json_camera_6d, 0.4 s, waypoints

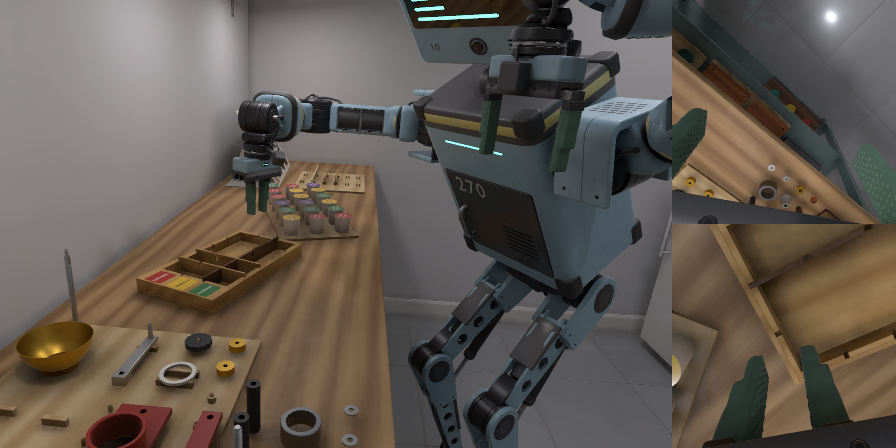R -185 -38 1100, -7 95 31, -60 21 -77, 26. L 244 -94 621, -5 95 31, 45 30 -84, 110. Base. Camera 421, 5 -95 -31
{"right": {"position": [-0.185, -0.038, 1.100], "rotation": [0.798, 0.238, -0.553, -0.598, 0.209, -0.774], "gripper": 0.026}, "left": {"position": [0.244, -0.094, 0.621], "rotation": [0.890, -0.099, 0.444, 0.452, 0.303, -0.839], "gripper": 0.110}, "base": [0.000, 0.000, 0.000]}

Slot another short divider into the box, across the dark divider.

{"right": {"position": [-0.147, -0.083, 1.242], "rotation": [0.664, 0.277, -0.695, -0.745, 0.165, -0.646], "gripper": 0.026}, "left": {"position": [0.244, -0.094, 0.622], "rotation": [0.890, -0.099, 0.444, 0.452, 0.302, -0.839], "gripper": 0.110}, "base": [0.000, 0.000, 0.000]}
